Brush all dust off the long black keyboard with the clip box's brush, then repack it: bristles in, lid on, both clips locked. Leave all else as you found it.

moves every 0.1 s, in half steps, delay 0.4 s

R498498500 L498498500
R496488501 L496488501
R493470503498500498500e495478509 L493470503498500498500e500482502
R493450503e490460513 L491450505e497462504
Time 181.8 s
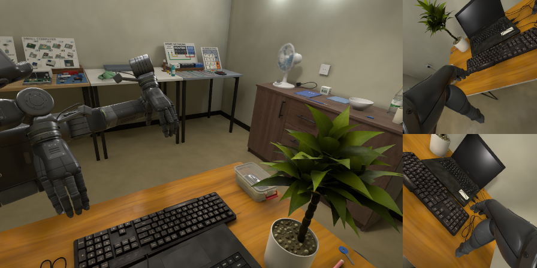C526 R429590355500600500572500430096t515488623i521606624m504606625r487607622l472604602e361546310 L466578428500600500428500570096t515512623i521394624m504394625r487393622l472396602e443582502

R493442503e486452514 L493444505e493450507
R496456501e490460513 L496456501e491452509
R498468498e490466511 L498466498e491456509
R501472496e493468509 L501470496e490458511
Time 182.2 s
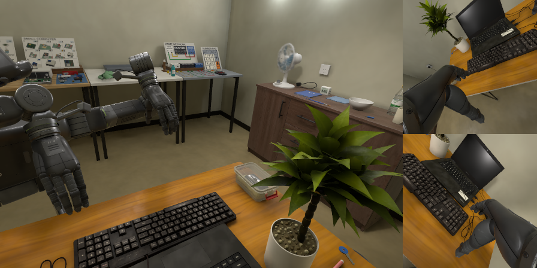C526 R428587355500600499572499430096t515488623i521606624m504606625r487607622l472604602e361545311 L466574428500600499428501570096t515512623i521394624m504394625r487393622l472396602e443581501

R501474496e493470509 L501472496e488458510
R501486496502500500500e495476507 L501484496502500500500e486462514
R500498498 L501496496e488478510
Le493494505
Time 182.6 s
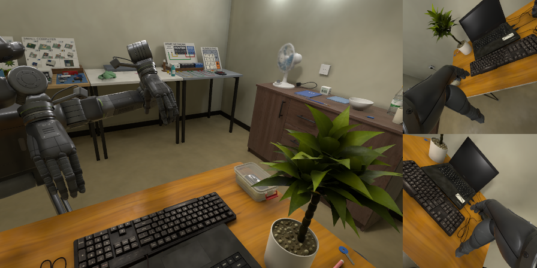C526 R428578356501600499572499430096t515488623i521606624m504606625r487607622l472604602e358536313 L466566429500600499428501570096t515512623i521394624m504394625r487393622l472396602e442571503

Le498504502
R498494500500500500500 Le500502502
Le498504502
hold
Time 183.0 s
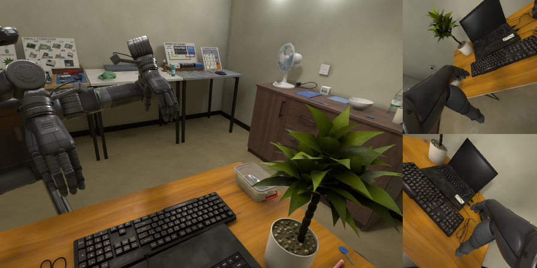C526 R428576355500600500572500430096t515488623i521606624m504606625r487607622l472604602e356531314 L466563428500600500428500570096t515512623i521394624m504394625r487393622l472396602e440564505

hold
hold
B500504501
B501511502
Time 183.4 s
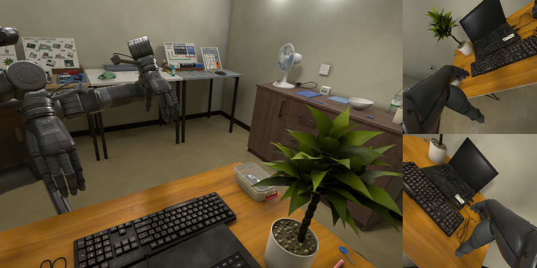C526 R429576355500600500572500430096t515488623i521606624m504606625r487607622l472604602e356531314 L467564428500600500429500570096t515512623i521394624m504394625r487393622l472396602e440564505

B501518503
B501524505
B501530506
B502536507
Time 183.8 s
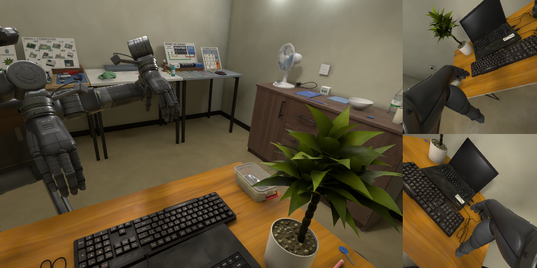C526 R429576356500600500572500430096t515488623i521606624m504606625r487607622l472604602e357531314 L467563429500600500428500570096t515512623i521394624m504394625r487393622l472396602e440564505

B502541508
B502546510
B502551511
B503555511
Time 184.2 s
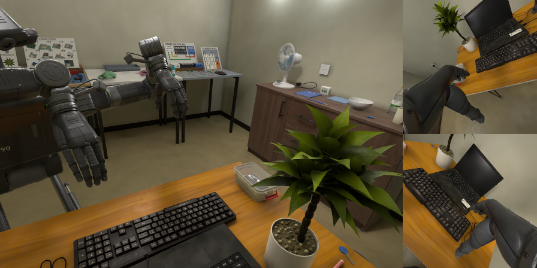C526 R439576365500600500573500431096t515488623i521606624m504606625r487607622l472604602e366531322 L475563439500600500427500569096t515512623i521394624m504394625r487393622l472396602e446564514

B503558511
B503560512
B503561512
B503562512
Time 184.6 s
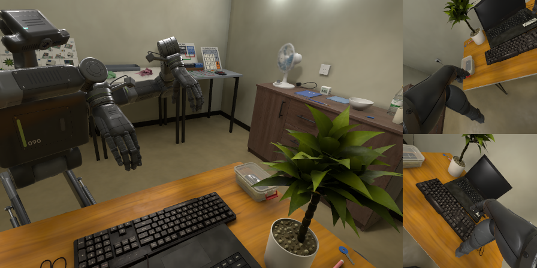C526 R455576383500600500575500434096t515488623i521606624m504606625r487607622l472604602e382531336 L490563457500600500425500566096t515512623i521394624m504394625r487393622l472396602e458564530

B502563513
B502562513
B503561512
B503561512
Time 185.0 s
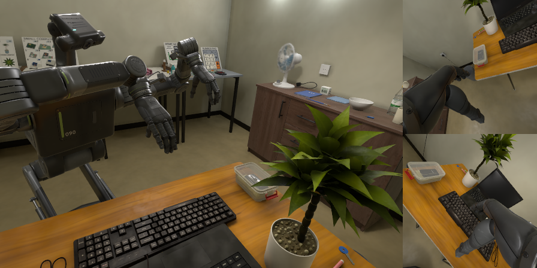C526 R476576405500600500577500436096t515488623i521606624m504606625r487607622l472604602e404531356 L508564481500600500423500564096t515512623i521394624m504394625r487393622l472396602e473564552

B503559512
B503555511
B502551510
L494496497500500500500 B502546509
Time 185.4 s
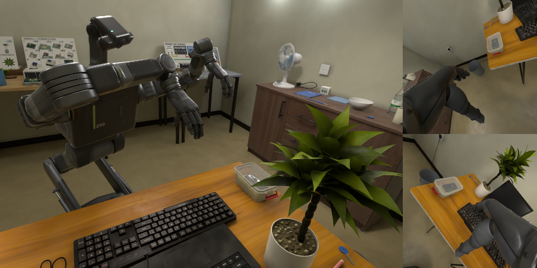C526 R495576429500600500579500439096t515488623i521606624m504606625r487607622l472604602e426531377 L524563506500600500421500561096t515512623i521394624m504394625r487393622l472396602e487564576

B502541509
B502536508
B501531506
B501525505
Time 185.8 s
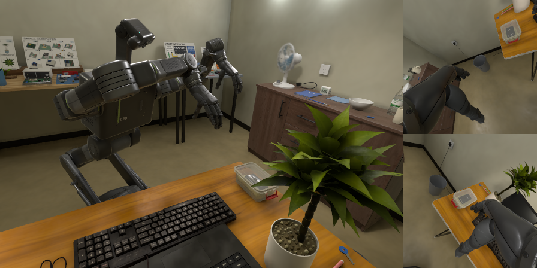C526 R512576451500600500581500442096t515488623i521606624m504606625r487607622l472604602e445531397 L539564529500600500419500558096t515512623i521394624m504394625r487393622l472396602e499564598

B501519504
B501511502
L496496497 B500504501
hold
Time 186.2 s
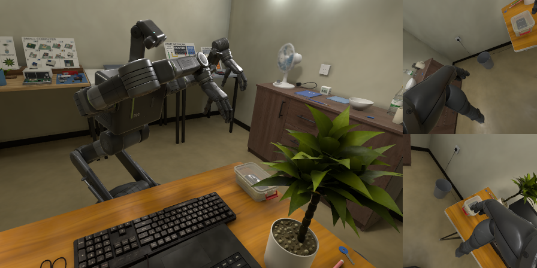C526 R523576465500600500583500444096t515488623i521606624m504606625r487607622l472604602e457531410 L547564543500600500417500557096t515512623i521394624m504394625r487393622l472396602e507564613

hold
hold
hold
hold
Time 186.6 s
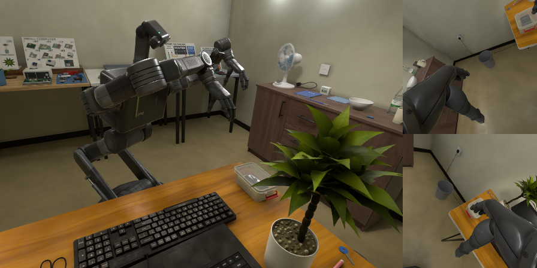C526 R525576469500600500583500444096t515488623i521606624m504606625r487607622l472604602e461531415 L549564548500600500417500556096t515512623i521394624m504394625r487393622l472396602e510564618

hold
hold
Rt500499500i500501500
Rt500494498i500507497m500504498r500502499
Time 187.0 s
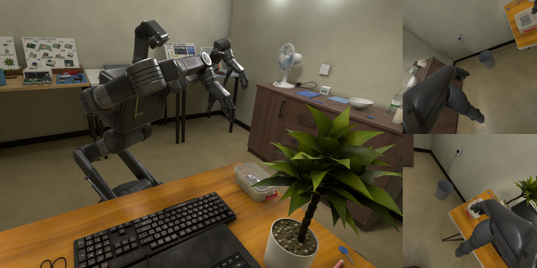C526 R525576469500600500583500444096t515488623i521606624m504606625r487607622l472604602e461531416 L549564548500600500417500556096t515512623i521394624m504394625r487393622l472396602e509564618

Rt500486493i500515492m500511494r500508496l500504497
Rt502480487i500521486m500519487r500512493l499511492
Rt502481486i500519485m500519486r500519486l499515488
Rt497489490r500514489l498516486
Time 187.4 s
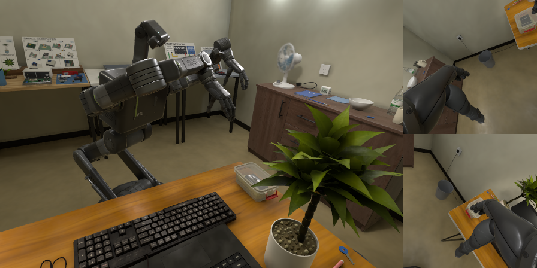C526 R525576469500600500583500444096t515488623i521606624m504606625r487607622l472604602e461531415 L549563548500600500417500556096t515512623i521394624m504394625r487393622l472396602e509564618

Rt499495495m500507494
Rt499499498r500506495
Ri500501499l499504495
hold
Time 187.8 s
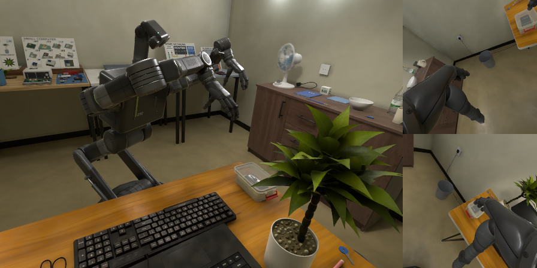C526 R525576469500600500583500444096t517466610i521626611m504626612r487623611l471616593e461531415 L549563548500600500417500556096t515512623i521394624m504394625r487393622l472396602e509564618

Li498500500m500512501r500507501l500501500
Li496500500m500543488r500533498l502518507
Li495500500m501559464r502561474l505549500
Lm502545454r502555453l507563475
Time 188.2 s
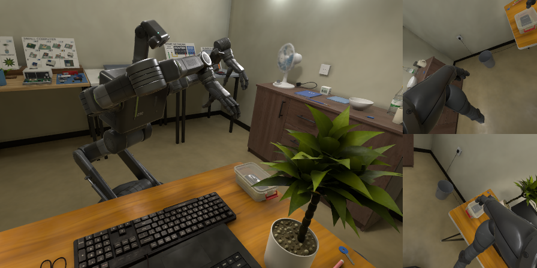C526 R525576469500600500583500444096t515464607i521630607m504631608r487631605l470623586e461531415 L549563548500600500417500556096t515512623i521394624m504394625r487393622l472396602e509564618

Li498500500m502521465r504532452l505545455
Lm501505485r502506471l503516460
Lm501502493r500501491l501501481
Lm500500495r500500494l501499493
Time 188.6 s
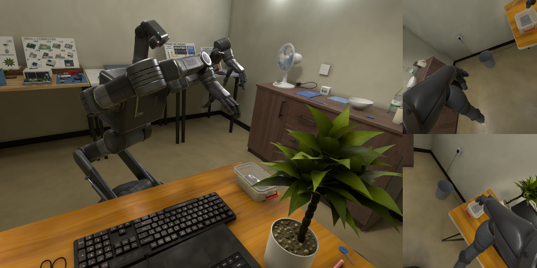C526 R525576469500600500583500444096t515464607i521630607m504631608r487631604l470624585e461531415 L549563548500600500417500556077t515512623i517395624m505446603r486443609l473431608e509564618

Ll501500496
R495500503504500501500 Lr500500498l501500498
R495504507508502501500 Lr500500499l500500499
R492508513515502504500e498500498
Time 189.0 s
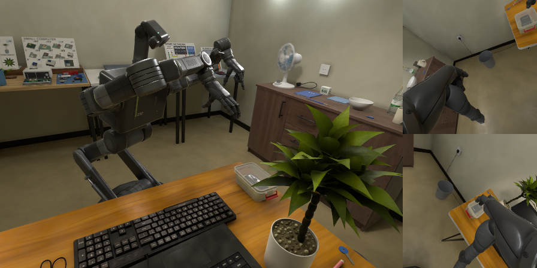C526 R525576469500600500583500444096t515464607i521630607m504631608r487631604l470624585e461531415 L549563548500600500417500556072t515512623i516395624m506457577r490459570l478461563e509564618

R489510519521504505500e497500495
R486510526529506507500e497506491
R483512534537508510500e498510490
R482510540543510513500e496510487
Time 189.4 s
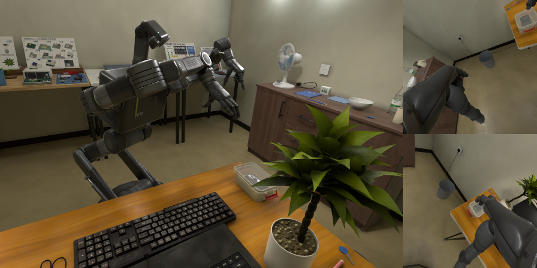C526 R525577470499600504583503444096t515464607i521630607m504631608r487631604l470624585e461532415 L549563548500600500417500556072t515512623i516395624m506456574r490460567l479461560e509564618

R479508545550514516500e493512483
R476500553558518519500e495516479
R473492556561520522500e493518479
R473480558567524525500e490518476
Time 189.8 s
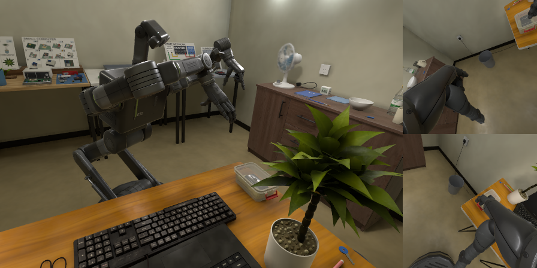C526 R522580477494597525579520443096t515464607i521630607m504631608r487631604l470624585e460533413 L549564548500600500417500556072t515512623i516395624m506456574r490460566l479461560e509564618

R474470561572530530500e488520474
R479456557578536534500e490522476
R486440550583540541500e486526472
R496424540586544548500e482522471
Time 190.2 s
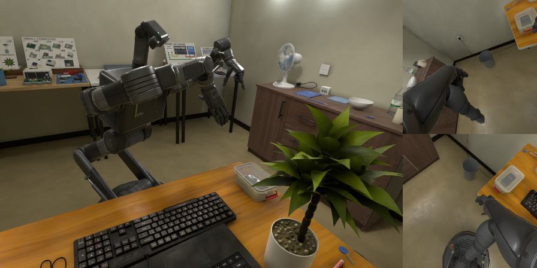C526 R518579489487578561567552448096t515464607i521630607m504631608r487631604l470624585e459535409 L549563548500600500417500556072t515512623i516395624m506456574r490460566l479461560e509564618

R506412527589548554500e482526471
R519404509590550559500e482530471
R532402489591552565500e480530471
R548402467594554571500e478530470 L498498500
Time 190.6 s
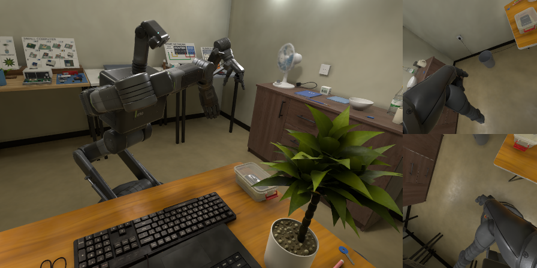C526 R514568502494532595539588473096t515464607i521630607m504631608r487631604l470624585e456539404 L549564548500600500417500556072t515512623i516395624m506456574r490460566l479461560e509564618

R557410444593554575500e476532470
R567422419596554582500e474534470
R573440398598554584500e474534472
R577466381598552586500e474534474
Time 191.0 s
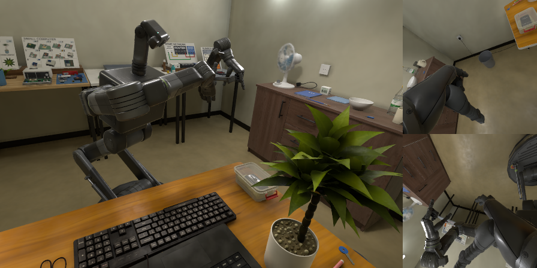C526 R521547503528475593497596526096t515464607i521630607m504631608r487631604l470624585e452544398 L549563548500600500417500556072t515512623i516395624m506456574r490460566l479461560e509564618

R576488374596550584500e477530478
R582502377588550574500
R586512388573550562500
R588520400560548556500e519506511
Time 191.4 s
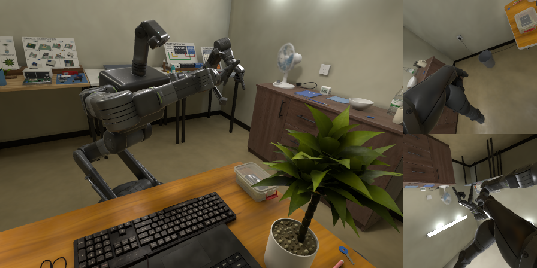C526 R535533488572456555475557578096t515464607i521630607m504631608r487631604l470624585e447550392 L549563548500600500417500556072t515512623i516395624m506456574r490460566l479461560e509564618

R581534411550546554500e527500518
R567550421544544555500e525500518
R553562431542540557500e527500520
R537570445539534559500e527500520
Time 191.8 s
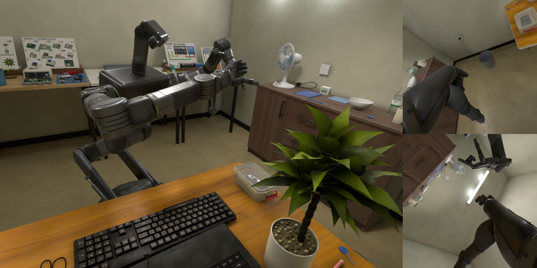C526 R553534461599485504494491599096t515464607i521630607m504631608r487631604l470624585e444554390 L549563548500600500417500556072t515512623i516395624m506456574r490460566l479461560e509564618

R520574461535528558500e525500520
R506576475531524558500e523498520
R492570485529518557500e523494520
R483568493529514557500
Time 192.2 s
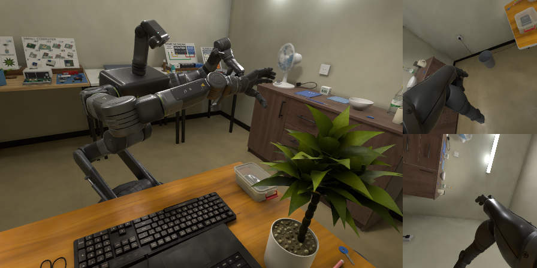C526 R568547443591532475537463586096t515464607i521630607m504631608r487631604l470624585e449553393 L549563548500600500417500556072t515512623i516395624m506456574r490460566l479461560e509564618

R473562494530512553500
R465554489528514551500
R458546481529514547500e504496503
R457536479528512543500e496496497
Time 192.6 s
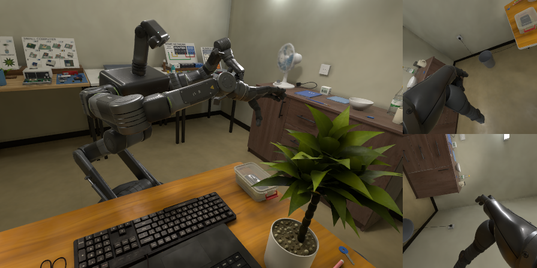C526 R568564438566570474563466570096t515464607i521630607m504631608r487631604l470624585e453553397 L549564548500600500417500556072t515512623i516395624m506456574r490460566l479461560e509564618

R457530479526512539500e498496498
R460524484523510534500e498502498
R463516490520508529500e498500498
R469510493516506525500e502500500
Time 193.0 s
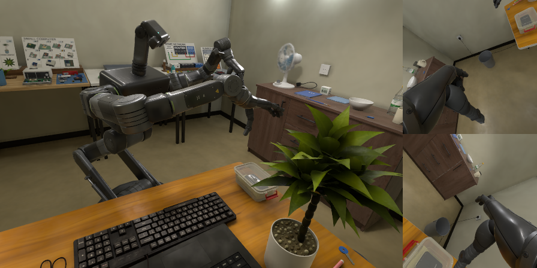C526 R560576436536592486579478558096t515464607i521630607m504631608r487631604l470624585e455553398 L549563548500600500417500556072t515512623i516395624m506456574r490460566l479461560e509564618

R475506494513504518500
R483500495510502512500
R486502498507502507500
R492498499501500504500
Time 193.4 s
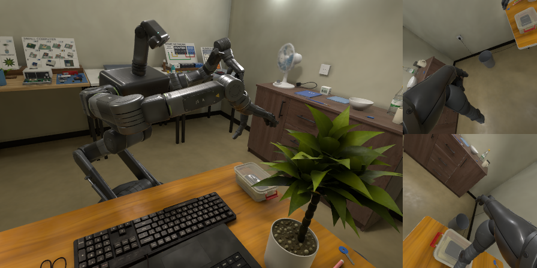C526 R552581434513599500586489550096t515464607i521630607m504631608r487631604l470624585e454553397 L549564548500600500417500556072t515512623i516395624m506456574r490460566l479461560e509564618

R496498499500500502500
hold
hold
hold
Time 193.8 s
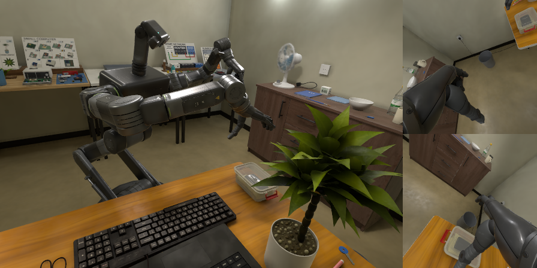C526 R549582433505600506588493547096t515464607i521630607m504631608r487631604l470624585e453554396 L549563548500600500417500556072t515512623i516395624m506456574r490460566l479461560e509564618

hold
R496496499
R494496499
hold
R496496499
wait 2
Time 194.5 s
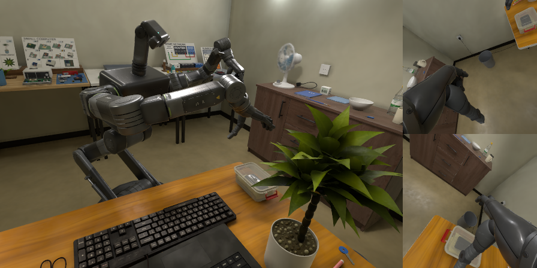C526 R549582433505600505588493548096t515464607i521630607m504631608r487631604l470624585e453553397 L549564548500600500417500556072t515512623i516395624m506456574r490460566l479461560e509564618

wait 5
Le504504499
hold
hold
hold
Le498498502
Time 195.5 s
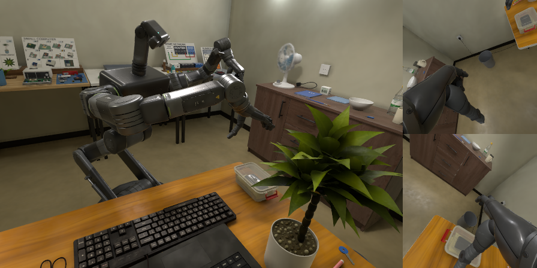C526 R548582433505600505588493548096t515464607i521630607m504631608r487631604l470624585e453553396 L549563548500600500417500556072t515512623i516395624m506456574r490460566l479461560e509564618

Le498498502
Le500500500
Le500502500
Le500500500
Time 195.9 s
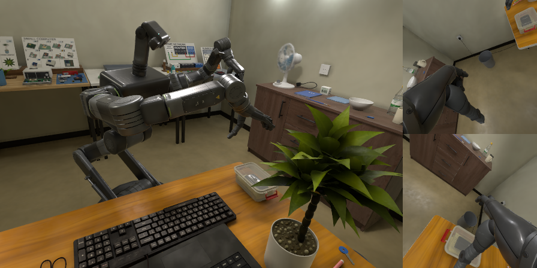C526 R548582433505600505588493548096t515464607i521630607m504631608r487631604l470624585e453554396 L549563548500600500417500556072t515512623i516395624m506456574r490460566l479461560e510565618

Le500500500
Le500500500
Le500500500
Le500500500
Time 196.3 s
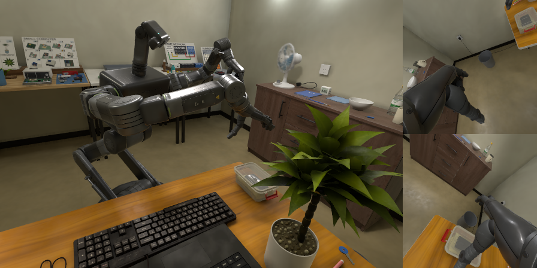C526 R548582433505600505588493548096t515464607i521630607m504631608r487631604l470624585e453554396 L549564548500600500417500556072t515512623i516395624m506456574r490460566l479461560e509565618

Le500500500
Le500500500
Le500500500
Le500500500
Le500502500
Le500502500
Le500502500
Le565570445
Le570572442
Le570574440
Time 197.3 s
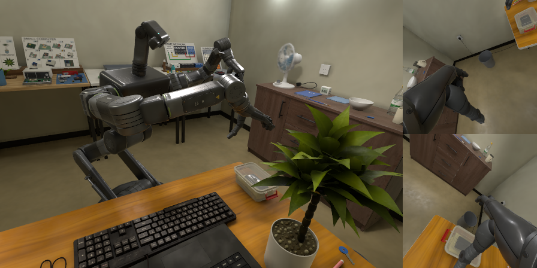C526 R548582433505600505588493548096t515464607i521630607m504631608r487631604l470624585e453554396 L549563548500600500417500556072t515512623i516395624m506456574r490460566l479461560e509565618

Le570574440
Le570574440
Le570574440
Le570574440
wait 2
R498502498t500504504i500495504m500495504r500495504l501495505 L499506492491502493500t500496501i500504501
R499506496t500510509i500490509m500490509r500490509l502491510 L503514482484504485500t500493502i500507502m500500499r500500499l500500499
R499508496t500512510i500488510m500488510r500488510l502495506 L503520478478506482500t500499500i500501500m500501500r500500499
R501506496i500492506m500495504r500495504 L504522476476506482500t500499500i499500500m500500501r500500499
R501506496t500503501i500497501r500495503l500498502 L506524477476506482500t500501500m500500501r500500501l501500500
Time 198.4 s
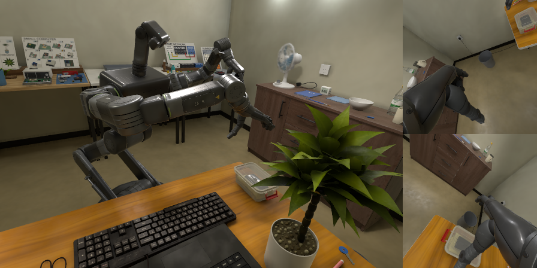C526 R548582433505600505588493548096t515464607i521630607m504631608r487631604l470624585e453554396 L549564547500600500417500556072t515512623i516395624m506456574r490460566l479461560e509565618

R501506496t500494496i500498502m500497502r500497502 L506522477479506480500r500500501e458532520
R499508496t500498498e504508501 L506522477477506480500e459536516
R499508496t500501500e500504500 L504522476476506482500e457534516
R499504496 L503520478476508482500
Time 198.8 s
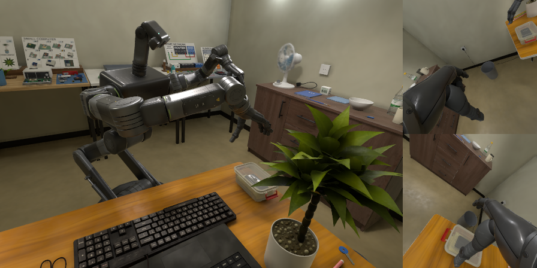C526 R549584432505600505588493548096t515476617i521618617m504620617r487620613l472616593e453555396 L551568543511598485420518558066t515509624i515398625m506457575r490460565l478461559e502570622

R499508496t500504502i500499500 L503524478478506482500
R501508496t502502502 L506522477479506480500
R501508496t503501501 L506524475477506480500
R501508496t500500501 L506524475477506480500
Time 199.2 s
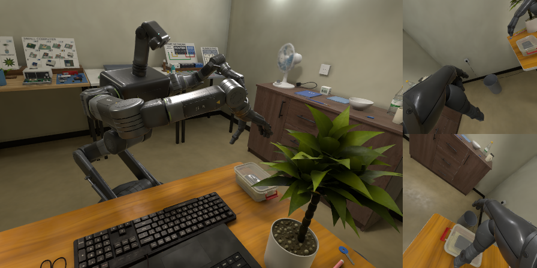C526 R549586432505600505588493548096t515474615i521617618m504617619r487617616l472614595e453556396 L553573537523592469426537557066t515509624i515398625m506457575r490460566l479461559e494576626

R499508496 L505526470476508482500
R499508496t498500500 L504528462478508482500
R499508496 L503532456479508480500
R501508496 L500532445482510483500
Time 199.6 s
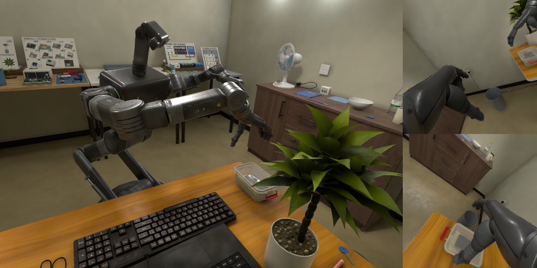C526 R550588431505600506588493548096t517477617i521616618m504617619r487617616l472614595e454557396 L555578532532583455435554553066t515508624i515398625m506457575r490460566l479461559e487581628

R501506496 L496532437486512486500
R501506496 L493532428492512489500
R501508496 L491532426496512489500
R498508498 L490530422501510494500
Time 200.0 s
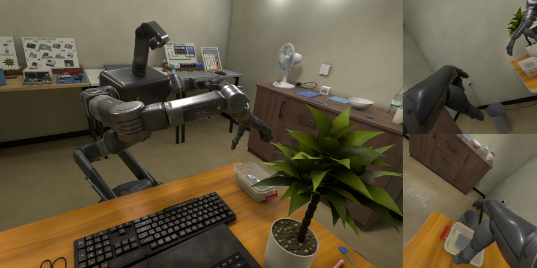C526 R550590430505600505588493548096t515477617i521616618m504617619r487617616l472614595e454558396 L557584524539571442445569547066t515508624i515398625m506457575r490460566l479461559e484584628

R498508498 L486526423506510499500
R499504496 L486518433510508502500
R499504496 L486514445514506504500
R498502498 L487512453514504504500
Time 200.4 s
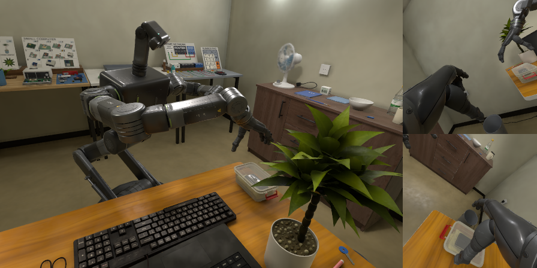C526 R551592430505600505588493548096t515477617i521616618m504617619r487617616l472614595e454559396 L556590509539565435455575548066t515508624i515398625m506457575r490460566l479461559e493590623

R498504498 L487510455514504504500e550498463
R498504498 L487508453513504506500e546530451
R500504498 L485506451515504506500
R500504498 L482508445519504507500
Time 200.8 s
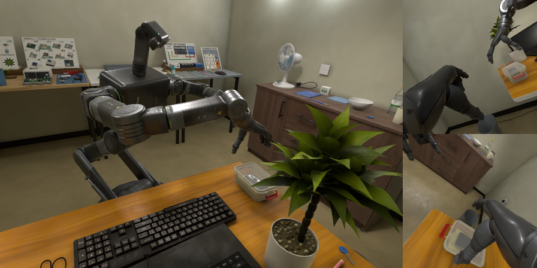C526 R551593429505600505588493548096t515477617i521616618m504617619r487617616l472614595e454560396 L554594496535570437456571555066t515508624i515398625m506457575r490460566l479461559e507590616

R499506496 L480508434523506510500
R499506496 L477508428525506510500
R499508496 L477508426525506510500
R498506498 L475508427527506510500
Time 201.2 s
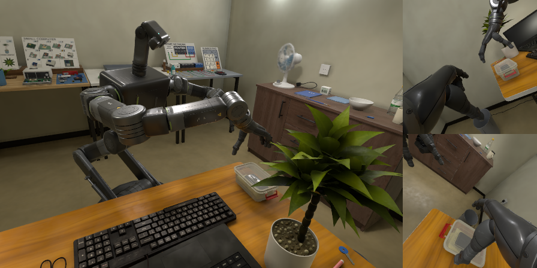C526 R551594429505600505588493548096t515477617i521616618m504617619r487617616l472614595e454561396 L551597487530577444455563563066t515508624i515398625m506457575r490460566l479461559e516593607

R498506498 L477508428526506512500
R501506496 L477508430526506512500
R501508496 L477510428527506510500
R501508496 L477510428527506510500
